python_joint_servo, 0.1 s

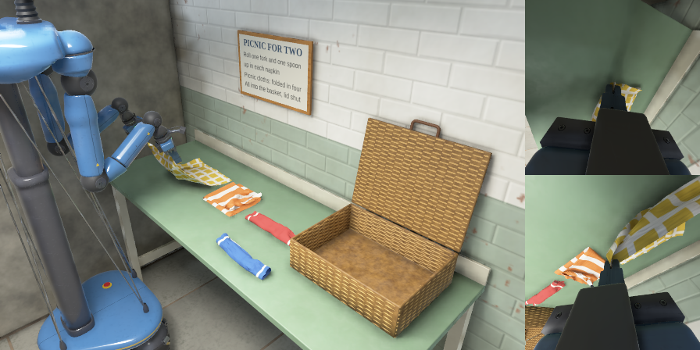R joints -6 -11 135 -2 -102 -150, 419 -187 1008, 39 1 -92, 38 91 17, 2. L joints -13 -9 130 -5 -98 103, 436 155 988, 40 0 -92, 92 4 40, 3. Torso joints 762. Base. Camera -360 -1646 1772, 58 67 -47, 74 -67 -3
right.servo_j([-0.108, -0.184, 2.361, -0.038, -1.772, -2.621])
right.gripper.move(0.002)
left.servo_j([-0.222, -0.152, 2.262, -0.088, -1.705, 1.805])
left.gripper.move(0.003)
torso.move(0.762)
base.move(0.000, 0.000, 0.000)

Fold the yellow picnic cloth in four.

right.servo_j([-0.115, -0.235, 2.369, -0.037, -1.794, -2.604])
right.gripper.move(0.003)
left.servo_j([-0.232, -0.185, 2.260, -0.082, -1.742, 1.816])
left.gripper.move(0.004)
